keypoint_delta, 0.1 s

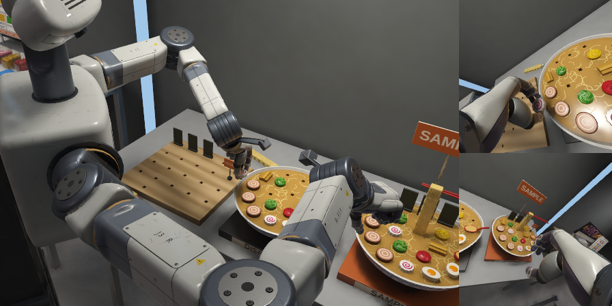R 308 577 613, 18 98 11, 85 -21 49, 35, tips 15 22 125, 24 71 125, 7 71 125, -10 40 66, -22 39 60. L 57 712 958, -1 100 0, -37 -1 -93, 26, tips 15 -28 124, 24 -69 125, 6 -68 125, -10 -43 56, -22 -41 51. Base. Camera 888, 2 56 83, 100 -3 0

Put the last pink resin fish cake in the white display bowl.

R500500500497502499504500503t500500500i500499500m500500500r500500500l500500500 L533500503501500515499500484t502478493i499512497m500511496r500500500l500500500 B500500500
